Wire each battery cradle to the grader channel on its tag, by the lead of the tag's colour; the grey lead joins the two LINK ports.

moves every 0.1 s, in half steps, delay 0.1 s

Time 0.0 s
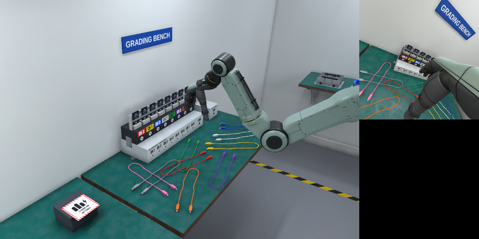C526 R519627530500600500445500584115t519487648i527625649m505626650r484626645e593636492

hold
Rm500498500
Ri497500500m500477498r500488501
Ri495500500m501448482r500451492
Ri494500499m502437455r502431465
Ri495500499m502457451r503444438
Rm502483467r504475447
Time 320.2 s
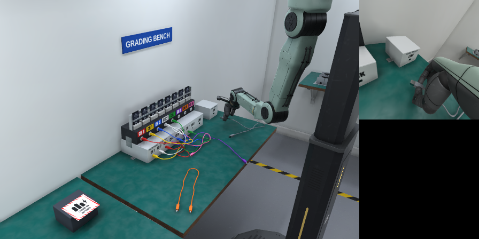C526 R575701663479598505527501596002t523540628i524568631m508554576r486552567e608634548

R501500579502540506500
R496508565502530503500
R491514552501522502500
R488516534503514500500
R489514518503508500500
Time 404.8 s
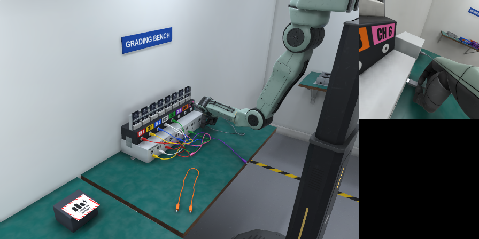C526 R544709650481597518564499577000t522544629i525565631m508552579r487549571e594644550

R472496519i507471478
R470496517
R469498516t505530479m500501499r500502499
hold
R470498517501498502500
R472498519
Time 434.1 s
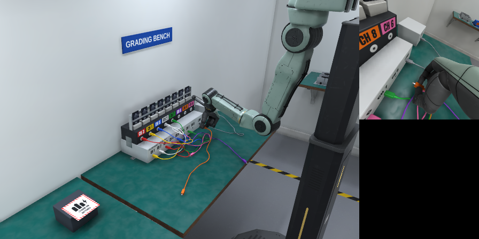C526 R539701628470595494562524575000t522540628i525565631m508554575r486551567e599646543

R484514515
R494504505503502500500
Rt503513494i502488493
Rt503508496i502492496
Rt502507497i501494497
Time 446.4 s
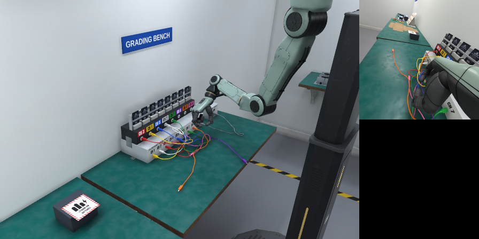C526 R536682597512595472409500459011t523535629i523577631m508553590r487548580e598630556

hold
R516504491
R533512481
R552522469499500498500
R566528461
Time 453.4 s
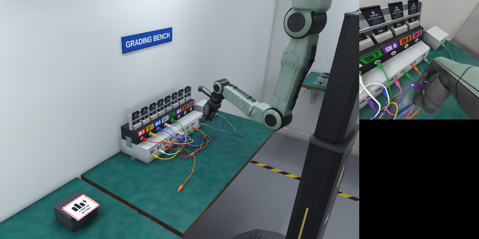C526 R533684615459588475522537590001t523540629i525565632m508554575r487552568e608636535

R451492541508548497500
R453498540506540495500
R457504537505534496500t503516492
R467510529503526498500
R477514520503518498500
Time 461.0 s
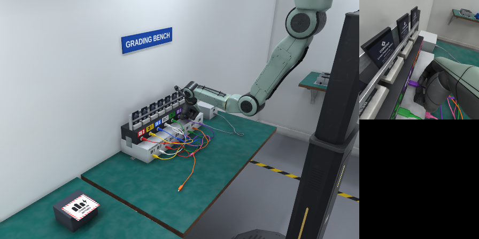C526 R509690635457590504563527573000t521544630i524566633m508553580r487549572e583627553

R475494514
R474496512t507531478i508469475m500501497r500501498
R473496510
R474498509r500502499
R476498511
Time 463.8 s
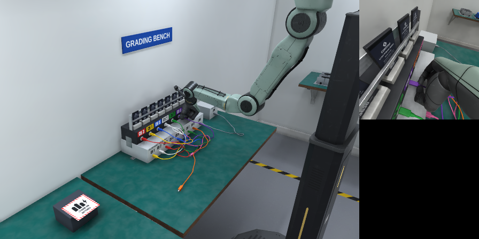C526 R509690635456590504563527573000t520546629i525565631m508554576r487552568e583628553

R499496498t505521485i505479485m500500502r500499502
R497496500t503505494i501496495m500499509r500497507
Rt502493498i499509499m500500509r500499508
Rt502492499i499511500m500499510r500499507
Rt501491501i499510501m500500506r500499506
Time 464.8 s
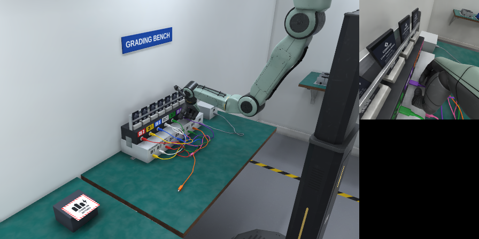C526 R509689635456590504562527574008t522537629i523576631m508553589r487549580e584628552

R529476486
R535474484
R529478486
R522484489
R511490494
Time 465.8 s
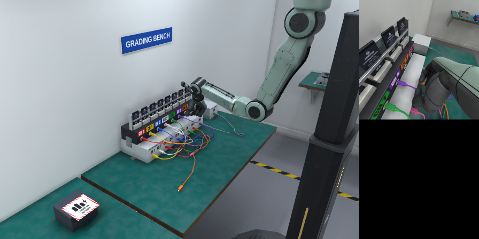C526 R518682629456590503560527575008t522537628i524576631m508553590r487549580e592632545

R489492408503466498500i500502500
R487492392505452496500
R484492385505442496500
R485494386505438496500
R485496389508434497500
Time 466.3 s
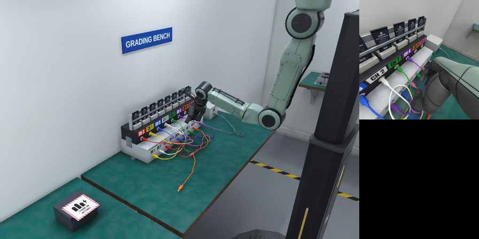C526 R514680603460591491529522593013t522534628i523579631m508553590r487549580e604635533

R484498395507434500500
R484498398507434500500
R485500399507434500500
R486504401507434502500
R484508402505434504500
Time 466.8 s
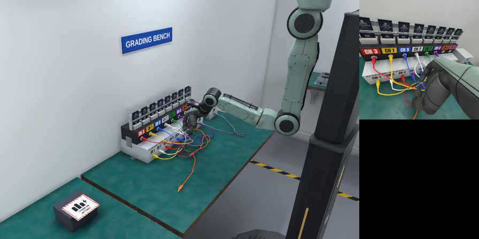C526 R511679572473594478469513594013t522534628i523580631m508553590r487549580e618636525

R483510400506434505500
R484516398506434505500
R484520395505436506500
R483528390505436506500
R483536393503438508500
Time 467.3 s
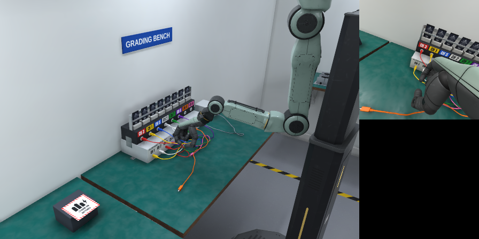C526 R507683544486595472419505558013t522534628i523580631m508553590r487549580e625636523

R484542402502448506500
R485546416499458506500
R489548438499466506500
R493548458501476504500
R496542475500484503500
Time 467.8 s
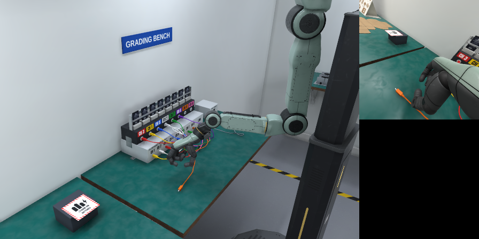C526 R504694519495596472401499516013t522534628i523580631m508553590r487549580e623636525

R497534490498490501500
R498520497498494501500
R500506500498498501500
hold
hold
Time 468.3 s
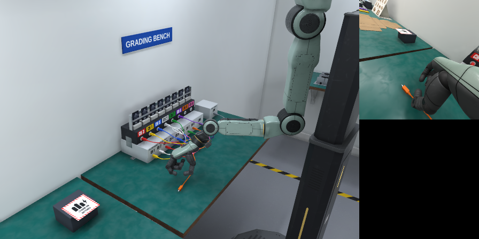C526 R503702516496596471400498507013t522534628i523580631m508553590r487549580e621636525

R500512487497504500500i500499500
R500526473494508499500
R499536466493512500500
R501540467491514502500
R502538476494510502500
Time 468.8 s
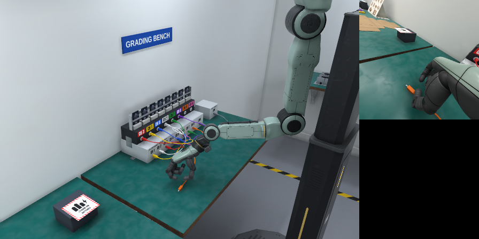C526 R503707511495594468401499512013t522534628i523579631m508553590r487549580e621636526

R500534487496506501500
R501528494
R499520498t500501500i500498500
R498510501t500505500i500495500
R500508500t500504501i500495500
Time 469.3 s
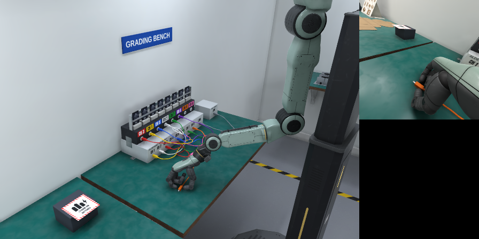C526 R503715507492593464402499518012t522534628i523578631m508553590r487549580e620636526

Ri501495500
Rt500503501i501495500
Rt500504500i501495500
Ri500495500
Rt499504500i500495500
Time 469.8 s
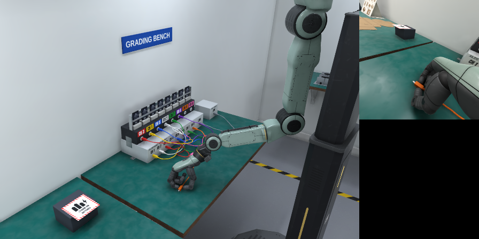C526 R504715507492593464402499518006t523536628i525570631m508553590r487549580e620636526

Rt499504501i500495500
Rt499500500i500499499
Rt500505498i501495497m500500498r500500498
Rt500511496i502491494m500499496r500500496
Rt501514495i503488493
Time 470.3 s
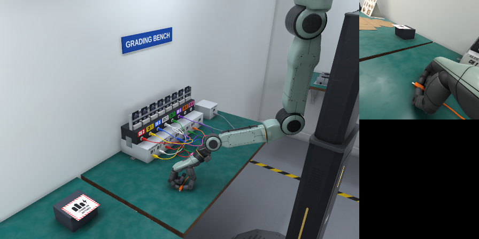C526 R503715507492593464402499518003t523538628i525566630m508553589r487549580e620636526

Rm500500496r500500496
Rt501514495i501487493m500500496r500500497
Rm500500496r500500497
Rt502514495m500500496r500500497
Rt502515494m500500496r500501497
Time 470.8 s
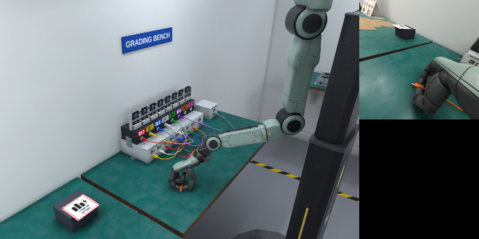C526 R503715507492593464402498518000t523539628i525565631m508552582r487549574e620636526

R498504501m500500496r500501497
R500488503
R503468508500502497500m500501498r500501497
R515454531498510491500t502511496i502490494
R530452557498518484500t501506498i501493496m500502498r500501498
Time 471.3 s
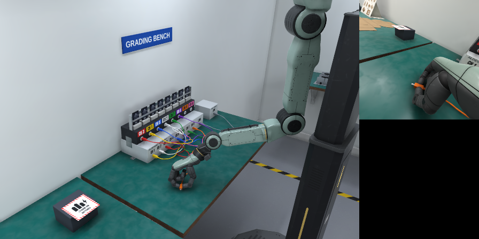C526 R503712508493593465402499519000t522540628i525565631m508552577r487550569e621636526

R542462583495526476500t502508497i502492495r499501499
R550474600490532470500t502510496i502491494
R554482607488538467500t502511495i502489493
R556484608484542465500t502512495i502488493
R558486609482546466500t502514494i503487492
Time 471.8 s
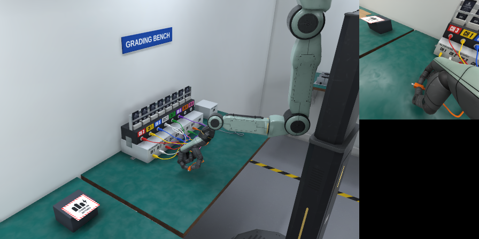C526 R516702530503591458413523543001t522539628i525565631m508554575r486551567e626636523

R558486609481548467500i503486491
R560488605479548471500
R558490601479550476500
R561492599481552482500
R564492599485552486500
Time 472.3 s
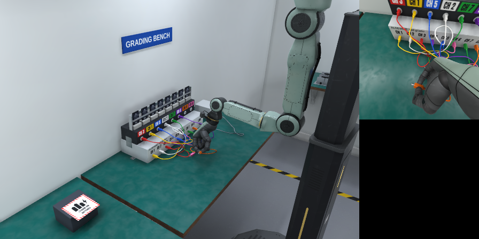C526 R532698558502578438449554567001t522540628i525565631m508554575r486551567e619636523

R567494600487552490500
R567494600492554493500
R564492602500556497500
R559490606506556498500
R542486611512554496500
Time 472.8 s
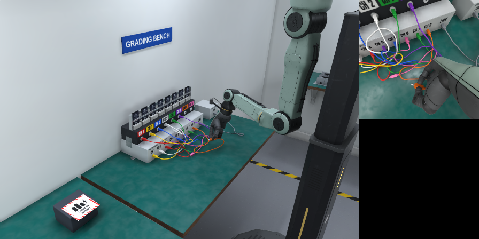C526 R549695586472572436491564576001t522540628i525565631m508554575r486551567e616636525

R522480613518554494500
R495474611521552492500t503514494
R467468607524548489500
R444464596523544488500
R429462585523542488500
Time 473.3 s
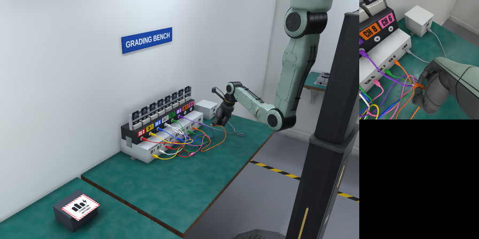C526 R551690617451581468534551579001t522540628i525565631m508554575r486551567e611636533

R425466573520536487500
R431474564516530488500
R441486554513522490500
R449498545511516492500
R462508533508512494500
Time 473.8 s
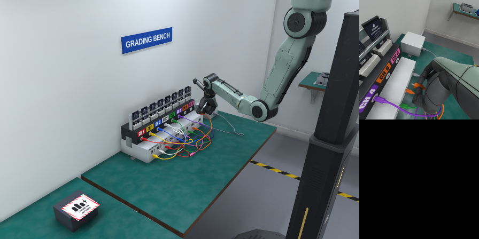C526 R533683638456590497562533571001t522540628i525565631m508554575r486551567e596632549

R471512521505510496500
R484510512
Rt504511495i502489493
Rt503507498i501493496
Rt503506498
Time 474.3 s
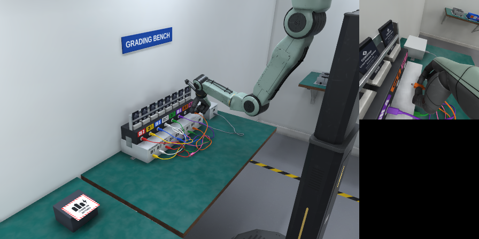C526 R526685644459591504568528567001t523540628i526565631m508554575r486551567e589629554

Rt502506498
hold
hold
R486502508504492502500
R473506518508484507500
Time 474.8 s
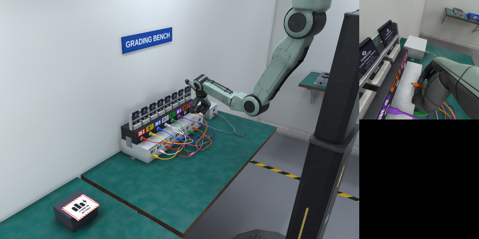C526 R526685644459591504568528567001t524539628i525565631m508554575r486551567e589629554

R473512520509480508500t502507497
R476518518508482507500t502509496i501492495m500500501
R481518514506488505500t502511495i502490494
R484512512t502512495i502489494
R489506508501498502500t502513494i502488492
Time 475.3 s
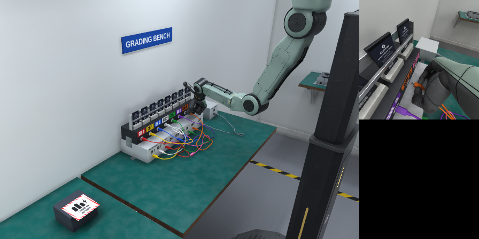C526 R519689649453588503556527579001t524539628i525565631m508554576r486551567e589628556

R492502506t502509497i501491495m500500499
R494502505t501506498i501494497
R494500505
R495498504
Rt502508497i501492496
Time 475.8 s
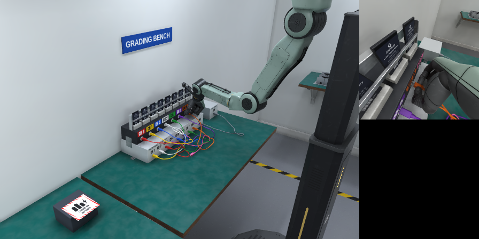C526 R517690650453588503555527579001t524539629i525565631m508554575r486551567e587627558

Rt502510496i501491495m500500501
Rt502511495i502490494
Rt503515493i503486491r500500501
R494498505t504524487i505478485m500499501
R489498506t505529482i507474479
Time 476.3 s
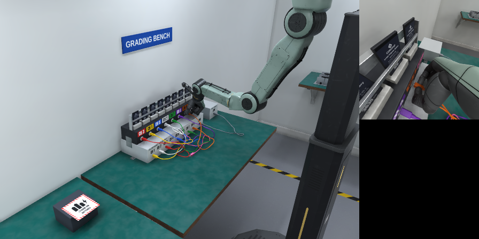C526 R517690651453588503555527579001t524540628i525565631m508554576r486552567e587627558

R486496508
R484494509t505531481i507472479m500501499
R483494510
R483496510i507472478
hold
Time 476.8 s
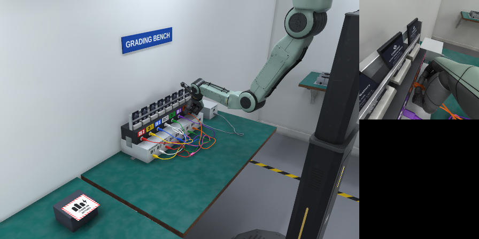C526 R515690652453588503555527579000t523541629i525566632m508554576r486552568e585626559

R488498507
hold
hold
R494498502
R500498497t504523486i505477484
R500498497t501508496i502491496
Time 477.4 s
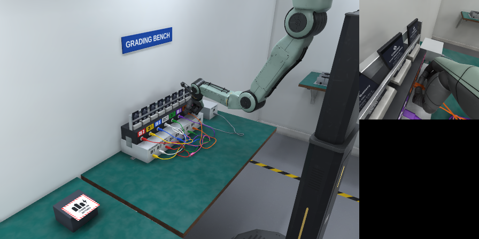C526 R515689652452588503555527579000t523541629i525566632m508554576r486552568e585626559

Rt499500500i499500500
Rt500499500i500501500
Rt500499500
Rt500499500i500500499
Rt500497500i500502499
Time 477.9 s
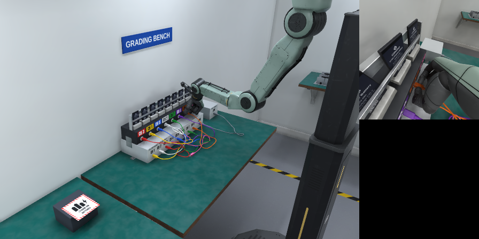C526 R515689651453588503555527579003t523540629i525568632m508554576r486552568e586626559

Rt500493500i499507499m500499504r500499503
Rt500495499i499509498m500498508r501498507
Rt499498500i499506499m500498509r501497508
R502500499t500502500i500501500m500499508r500499506
R510502493500506500500t499503500m500500505r500499504
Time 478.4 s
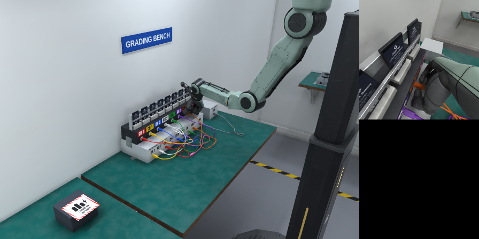C526 R515689651453588503555527579011t523534629i523577630m508552585r487549576e586626559

R518502487500512500500t500502500m500501503r500500503
R518502484500512500500
R515500486500510500500i500498500m500500502
R508502491t500503500i501495500r500500501
Rt500504500i501495500
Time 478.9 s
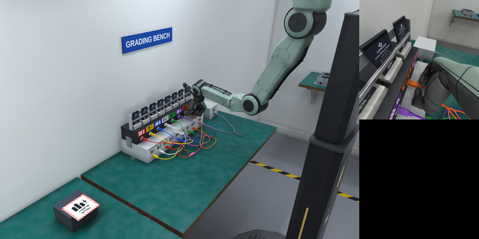C526 R519690648453588507562527574008t522537629i524575631m508552589r487549579e588628555

Ri501495500
Rt500502500i500495500
Rt500503500i500495500
Rt500503500i500495500
Rt500504500i501495500
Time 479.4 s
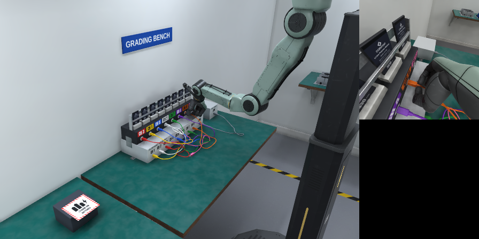C526 R519690648453588507562527574000t522542629i525567631m508552590r487548580e588628555

Rt500504500i500499500
Rt500506497i501494496m500500499r500500499
Rt502517490i503483489m500500497r500500497
Rt504526482i506474480m500499496r500500496
R498500501t505528481i507473479m500500496r500500496
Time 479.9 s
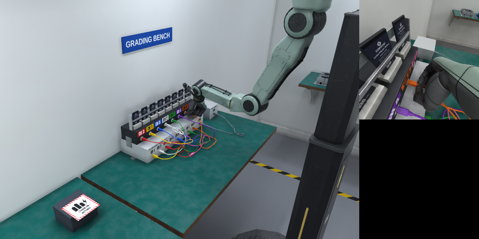C526 R519690648453588507562527574000t523546628i525564630m508552588r487549578e588628555

R494500505i506473479m500500496r500500497
R490498507m500500496r500500497
R484498509t505528481m500500496r500500497
R480498513m500500496r500501497
R476496515i506474480m500500496r500501497
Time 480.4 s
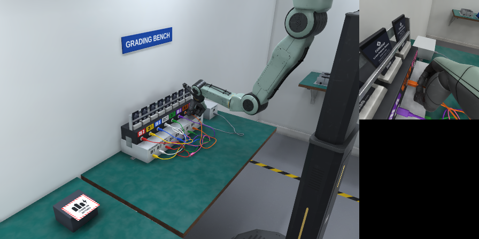C526 R519690648454588507562527573000t522546628i525563630m508552581r487549572e587628556

R473496518
R472496516m500501497r500501497
R471496514
R470496513
R470498513m500501499r500501499
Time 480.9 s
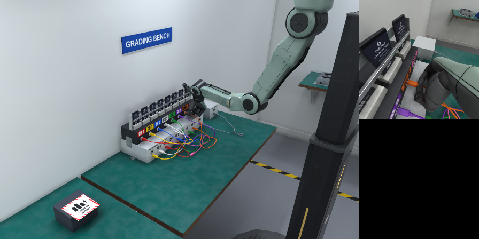C526 R519690648454588507563527573000t522546628i525563630m508553576r487550568e587627556

R471498514
R472498516
hold
hold
hold
R485496506
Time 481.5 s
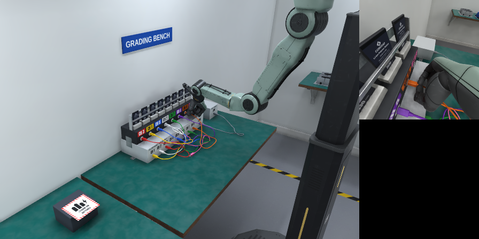C526 R519690648454588507563527573000t522546628i525563630m508554576r486551567e587628556

R496496498t505527482
R499498496t504520487i504482487m500499503r500499503
Rt502504496i501498496m500499507r500497507
Rt501493500i499510500m500498510r500498510
R498500497t500491501i498511501m500499509r500499507
